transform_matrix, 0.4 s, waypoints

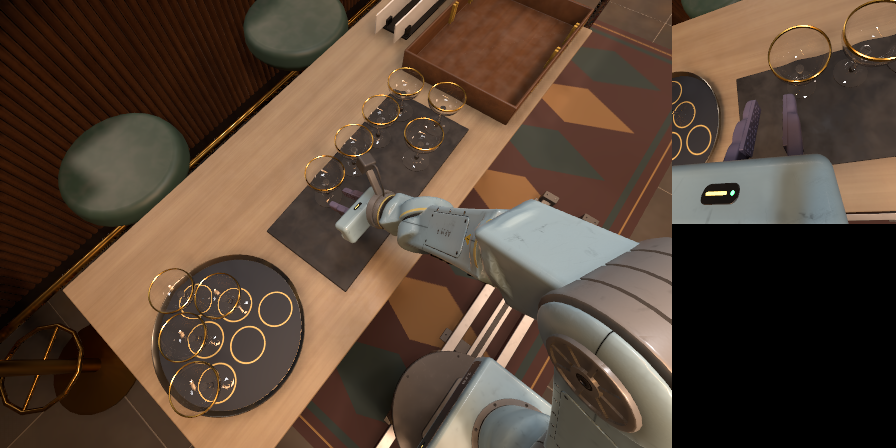R 592 -147 151, 86 -1 -52, -2 -100 -1, 28. Base. Camera 393 73 731, 28 -25 -93, -76 -65 -5
matrix: 0.515 -0.017 0.857 0.592 -0.013 -1.000 -0.012 -0.147 0.857 -0.005 -0.515 0.151; gripper: 0.028
base: 0.000 0.000 0.000

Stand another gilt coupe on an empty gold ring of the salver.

matrix: 0.516 -0.030 0.856 0.618 -0.020 -1.000 -0.023 -0.179 0.857 -0.006 -0.516 0.065
